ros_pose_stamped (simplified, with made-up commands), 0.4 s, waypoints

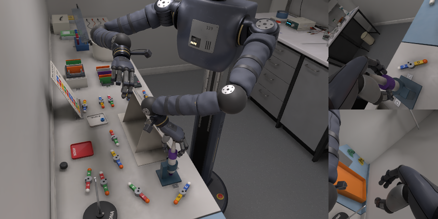R 537 -46 428, 49 30 -82, 46 70 54, 31, tips 15 23 124, 24 70 126, 6 70 125, -10 40 66, -21 39 59. L 406 87 148, 0 0 -100, 41 -91 0, 39, tips 15 -20 124, 24 -74 125, 6 -74 125, -10 -41 66, -22 -39 60. Base. Camera 1081 496 902, -68 -47 -57, -60 80 6
right_pose: {position: {x: 0.5369, y: -0.0456, z: 0.4281}, orientation: {x: 0.305, y: 0.903, z: 0.233, w: 0.193}}
right_gripper: {position: 0.0313}
right_thumb: {thumb_x: 0.0152, thumb_y: 0.0234, thumb_z: 0.1244}
right_index: {index_x: 0.0238, index_y: 0.0696, index_z: 0.1257}
right_middle: {middle_x: 0.0059, middle_y: 0.0698, middle_z: 0.1254}
right_ring: {ring_x: -0.0101, ring_y: 0.0403, ring_z: 0.0661}
right_little: {little_x: -0.0210, little_y: 0.0395, little_z: 0.0595}
left_pose: {position: {x: 0.4065, y: 0.0873, z: 0.1480}, orientation: {x: -0.978, y: -0.209, z: 0.001, w: 0.001}}
left_gripper: {position: 0.0392}
left_thumb: {thumb_x: 0.0152, thumb_y: -0.0196, thumb_z: 0.1244}
left_index: {index_x: 0.0236, index_y: -0.0740, index_z: 0.1254}
left_middle: {middle_x: 0.0058, middle_y: -0.0736, middle_z: 0.1250}
left_ring: {ring_x: -0.0103, ring_y: -0.0406, ring_z: 0.0663}
left_little: {little_x: -0.0217, little_y: -0.0387, little_z: 0.0599}
base: {forward: 0.0000, left: 0.0000, turn_left: 0.000}

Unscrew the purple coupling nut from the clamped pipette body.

right_pose: {position: {x: 0.5371, y: -0.0452, z: 0.4276}, orientation: {x: 0.305, y: 0.903, z: 0.233, w: 0.193}}
right_gripper: {position: 0.0315}
right_thumb: {thumb_x: 0.0152, thumb_y: 0.0232, thumb_z: 0.1244}
right_ring: {ring_x: -0.0102, ring_y: 0.0406, ring_z: 0.0661}
right_little: {little_x: -0.0206, little_y: 0.0394, little_z: 0.0594}
left_pose: {position: {x: 0.4065, y: 0.0875, z: 0.1471}, orientation: {x: -0.977, y: -0.211, z: 0.001, w: 0.000}}
left_gripper: {position: 0.0336}
left_thumb: {thumb_x: 0.0152, thumb_y: -0.0246, thumb_z: 0.1244}
left_index: {index_x: 0.0236, index_y: -0.0690, index_z: 0.1254}
left_middle: {middle_x: 0.0058, middle_y: -0.0686, middle_z: 0.1250}
left_ring: {ring_x: -0.0103, ring_y: -0.0407, ring_z: 0.0663}
left_little: {little_x: -0.0214, little_y: -0.0387, little_z: 0.0599}
base: {forward: -0.0002, left: 0.0000, turn_left: 0.000}
